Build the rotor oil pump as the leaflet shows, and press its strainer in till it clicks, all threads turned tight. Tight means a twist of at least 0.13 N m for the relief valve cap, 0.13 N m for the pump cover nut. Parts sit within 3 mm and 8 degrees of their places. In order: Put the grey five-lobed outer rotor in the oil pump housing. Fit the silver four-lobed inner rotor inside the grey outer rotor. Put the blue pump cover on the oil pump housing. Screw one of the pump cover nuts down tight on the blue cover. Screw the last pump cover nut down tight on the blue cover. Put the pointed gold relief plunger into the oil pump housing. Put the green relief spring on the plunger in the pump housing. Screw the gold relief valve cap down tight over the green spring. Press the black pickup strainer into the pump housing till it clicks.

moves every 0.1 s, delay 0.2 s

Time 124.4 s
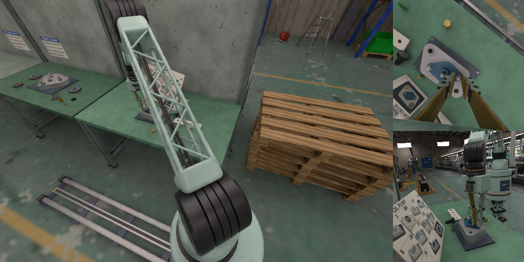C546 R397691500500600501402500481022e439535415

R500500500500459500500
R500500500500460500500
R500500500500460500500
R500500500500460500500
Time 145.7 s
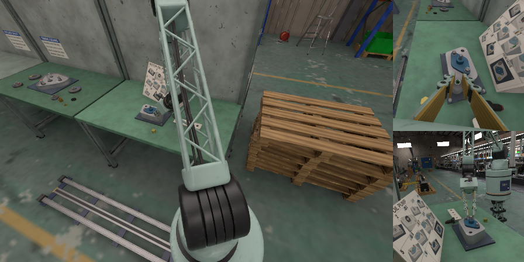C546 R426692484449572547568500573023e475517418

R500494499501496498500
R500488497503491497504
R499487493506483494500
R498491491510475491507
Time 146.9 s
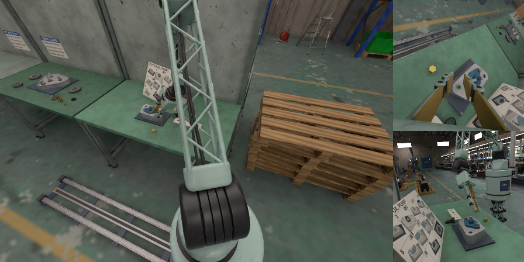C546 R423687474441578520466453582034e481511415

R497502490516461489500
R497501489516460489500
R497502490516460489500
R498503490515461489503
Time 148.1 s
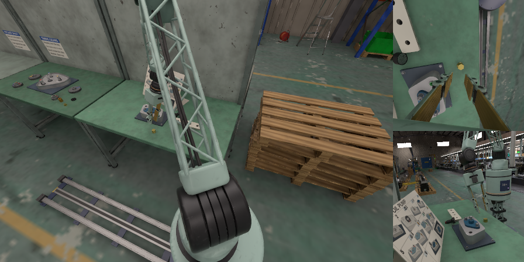C546 R421690462473596495448481417041e464508409

R498507493509459491500
R498508493507460490500
R497508493506464491500
R498508494504470493500
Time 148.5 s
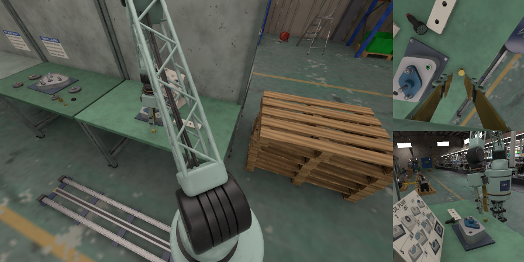C546 R420694458490600497515499401041e452508405

R499509494502480495500
R499509495501489496500
R499505497501495498500
R500501499
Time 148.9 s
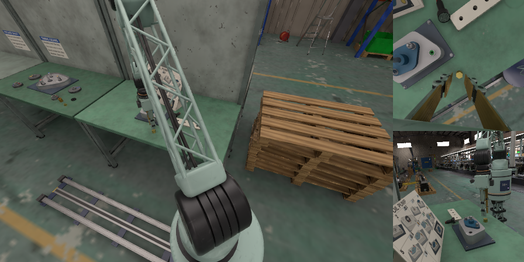C546 R419697456498600499546500411041e447510403

hold
hold
R500506500
R500513500499501499500
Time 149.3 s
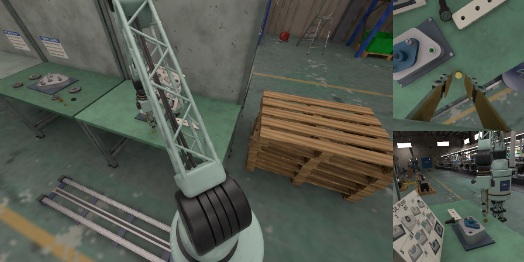C546 R419698456499600500548501413041e446510403

R500518500
R500519500
R500516500
R500511500
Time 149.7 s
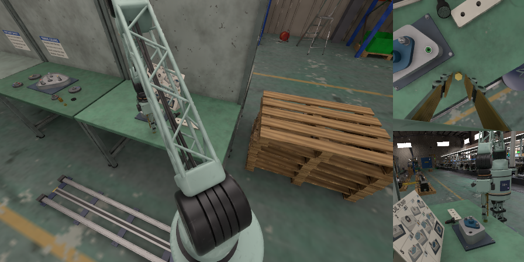C546 R419703456500600499548499412041e444514406

R500505499
hold
hold
R500500500500500500460
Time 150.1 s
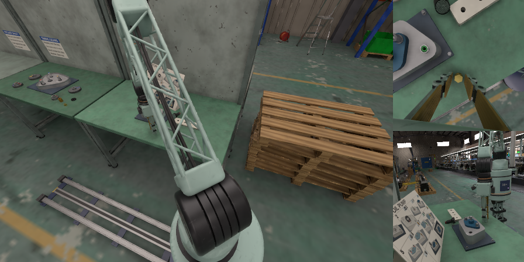C546 R419708456500600499548499412041e443518408

hold
hold
hold
hold
hold
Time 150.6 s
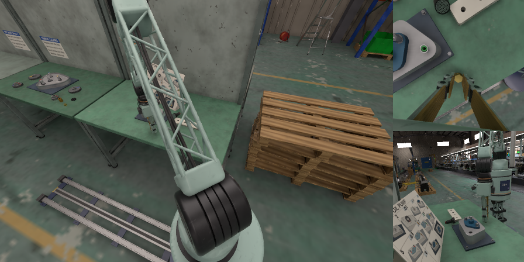C546 R419708456500600499548499412023e443518408

hold
hold
R500492500
R500484500500499500500
R501473501500492500500
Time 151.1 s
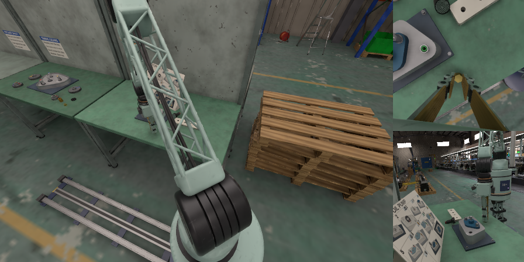C546 R419707455500600499548499412023e444517407

R501465504500483500500
R502458510500474500500
R503458517500468500500
R505468528499466499500
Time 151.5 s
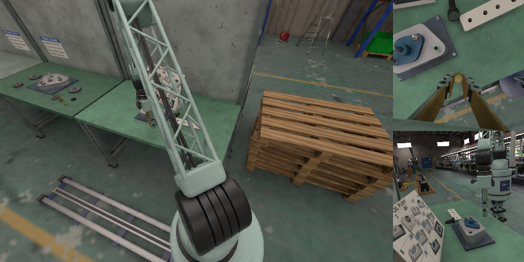C546 R419692458500600501568501426023e447507402

R506480537499466499500
R507492543500467500500
R508500543501469500500
R506509537502474500500
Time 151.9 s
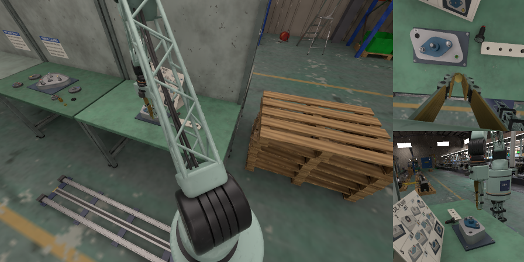C546 R422682470501600499593499464023e451505402

R505516528502481500500
R503517516502490501500
R501514505
R499508500502500500500
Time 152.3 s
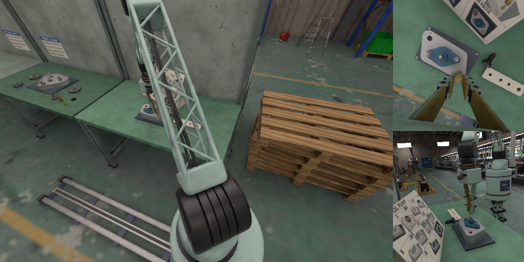C546 R425686484501600498600499498023e454514410

hold
hold
R500500500
hold
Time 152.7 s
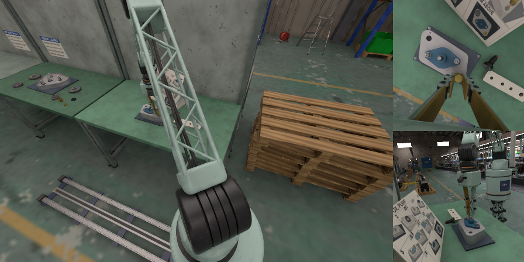C546 R424689484500600500600500499023e454516411

R501503500
R501505500
R501506500
R500505500
hold
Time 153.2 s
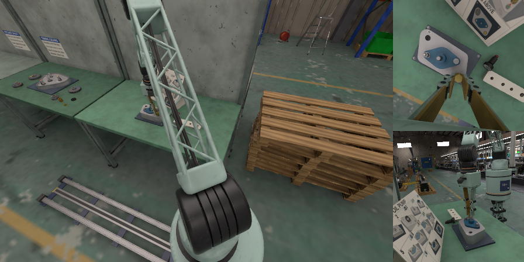C546 R425690484500600500600500499023e454517412

hold
R500501500500518501500
R500501500500535501500
R500501500500541500500
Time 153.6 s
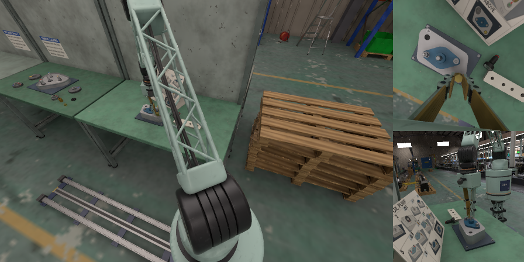C546 R425691484500600500600500495023e454518412

R500501500500541500500
R500501500500540500500
R500501500501539500500
R500501500501539500500
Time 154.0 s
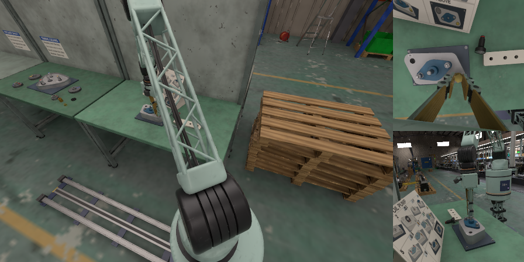C546 R425691484500600499578500438023e454518412

R500501500500539500500
R500501500500539500500
R500501500500539500500
R500501500500539500500
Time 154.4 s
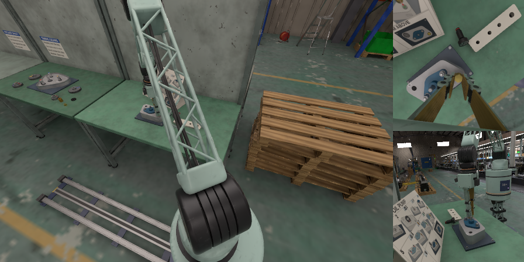C546 R425691484500600500530500404023e454518412

R500501500500539500500
R500501500500539500500
R500501500500539500500
R500501500500539500500
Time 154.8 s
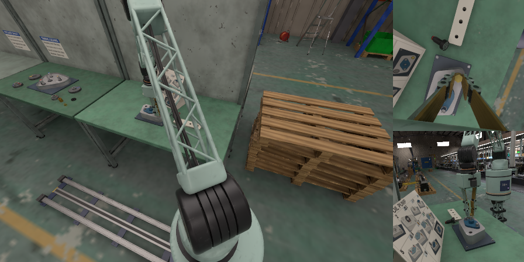C546 R425691484500600500470500404023e454518412

R500501500500539500500
R500501500500539500500
R500501500500539500500
R500501500500539500500
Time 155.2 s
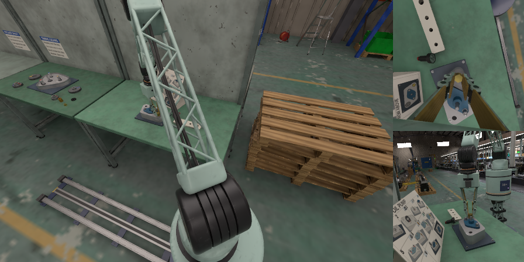C546 R425691484500600500422500438023e454518412

R500501500500539500500
R500501500500539500500
R500501500500539500500
R500501500500539500500
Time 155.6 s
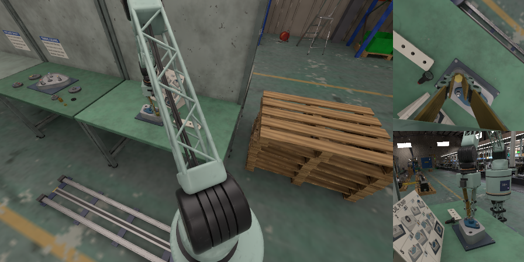C546 R425691484500600500400500493023e454518412

R500501500500539500500
R500501500500539500500
R500501500500539500500
R500501500500539500500
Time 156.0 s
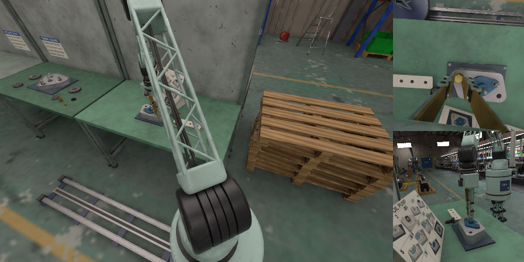C546 R425691484500600500414500551023e454518412

R500501500500539500500
R500501500500539500500
R500501500500539500500
R500501500500540500500
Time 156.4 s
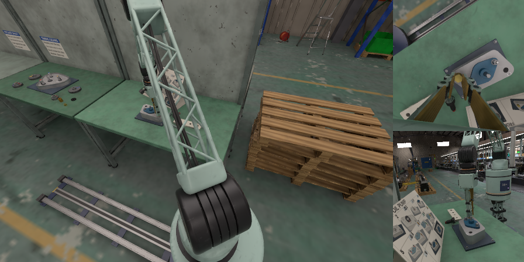C546 R425691484500600500457500590023e454518412

R500501500500541500500
R500501500500541500500
R500501500500541500500
R500501500500541500500
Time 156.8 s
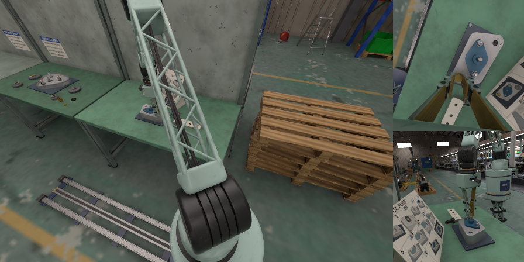C546 R425691484500600500518500598023e454518412

R500501500500541500500
R500502500500540500510
R500502500500527500500
R500502500500510500500
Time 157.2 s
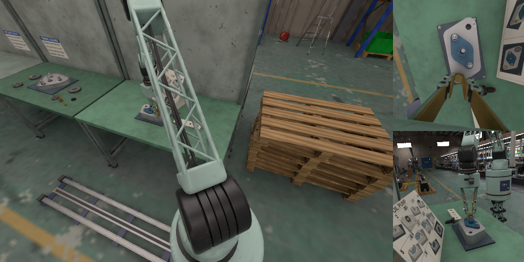C546 R425691484500600500572500569023e454518412

hold
hold
R500499501500486500500
R500499500500469500500
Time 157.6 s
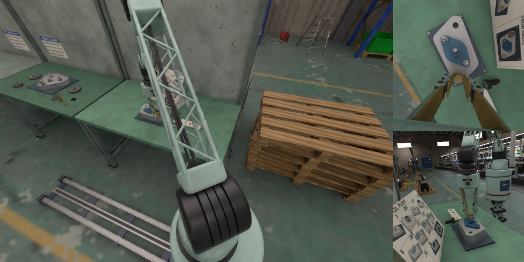C546 R425692484500600500583500556033e454518412

R500500500500461500500
R500500500500459500500
R500500500500459500500
R500499500500460500500
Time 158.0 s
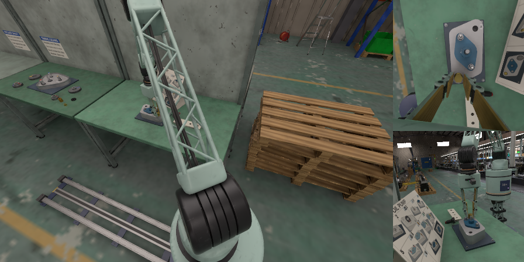C546 R425692484500600500542500591033e454518412

R500500500500460500500
R500501500500459500500
R500500500500459500500
R500499500500460500500
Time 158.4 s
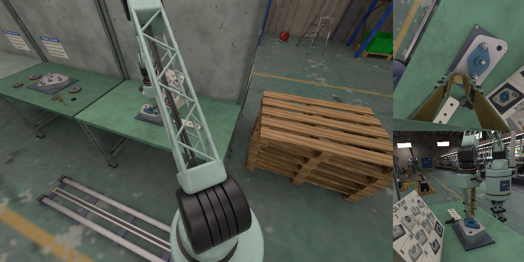C546 R425692484500600500489500599033e454518412

R500500500500460500500
R500500500500460500500
R500500500500460500500
R500500500500459500500
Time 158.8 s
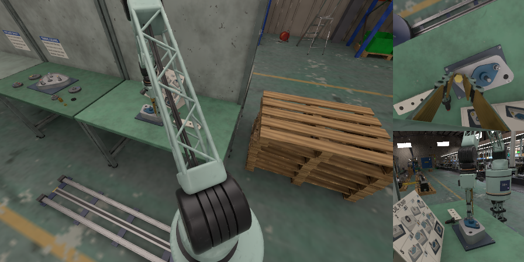C546 R425692484500600500433500574033e454518412

R500500500500459500500
R500500500500460500500
R500500500500460500500
R500500500500460500500
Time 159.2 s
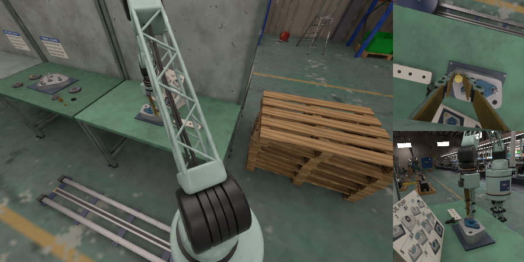C546 R425692484500600500401500513033e454518412

R500500500500460499500
R500500500500459500500
R500500500500459500500
R500500500500460500500
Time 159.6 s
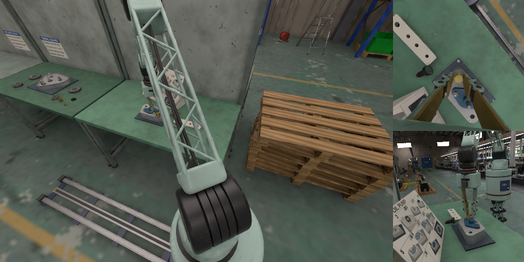C546 R425691484500600500408500460033e454518412

R499500500500460500500
R500500500500459500500
R501500500500459500500
R500500500500460500500
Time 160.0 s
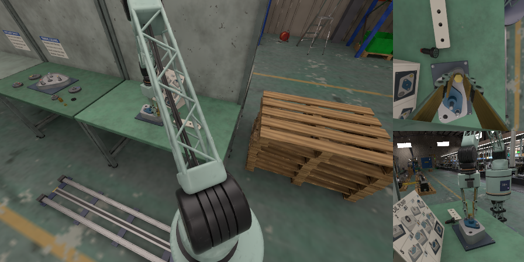C546 R425692484500600500456500410033e454518412

R500500500500460500500
R500500500500460500500
R500500500500459500500
R500500500500459500500
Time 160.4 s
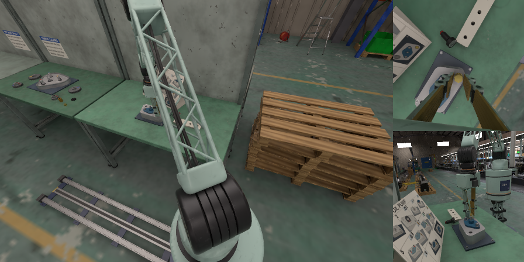C546 R425692484500600500509500400033e454518412

R500500500500460500500
R500499500500460500500
R500500500500460500500
R500500500500465500500
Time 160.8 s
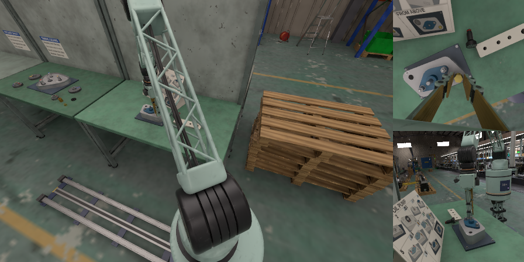C546 R425691484500600500565500424033e454518412

R500500500500480500500
hold
hold
R500500500500500500467
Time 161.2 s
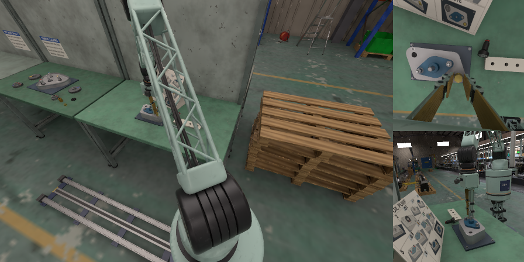C546 R425691484500600500590500457033e454518412

hold
hold
hold
hold
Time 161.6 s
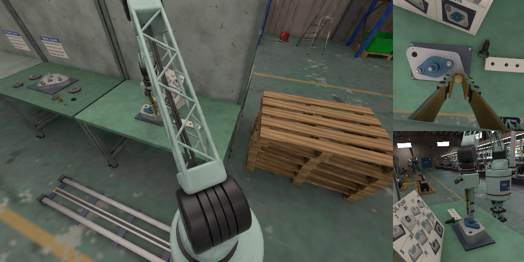C546 R425691484500600500590500457023e454518412

hold
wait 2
R500500500500518500500
R500500500500535500500
R500500500500541500500
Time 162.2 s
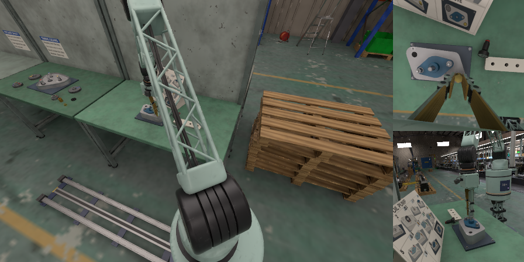C546 R425691484500600500589500454023e454518412

R500500500500540500500
R500500500500540500500
R500500500500541500500
R500500500500541500500
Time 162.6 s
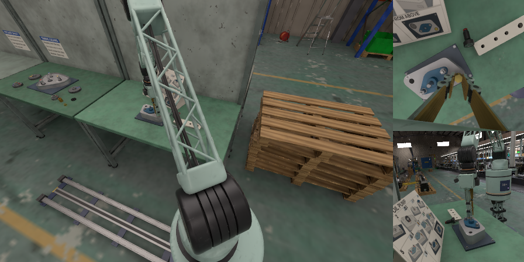C546 R425691484500600500545500411023e454518412

R500500500500540500500
R500500500500540500500
R500500500500541500500
R500500500500541500500
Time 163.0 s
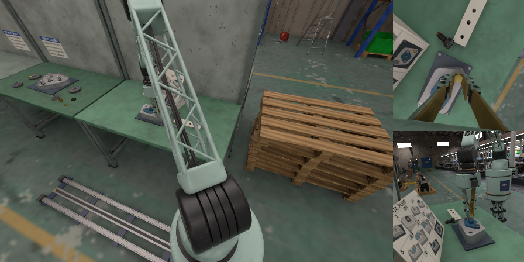C546 R425691484500600500477500403023e454518412

R500500500500540500500
R500500500500540500500
R500500500500541500500
R500500501500541500500
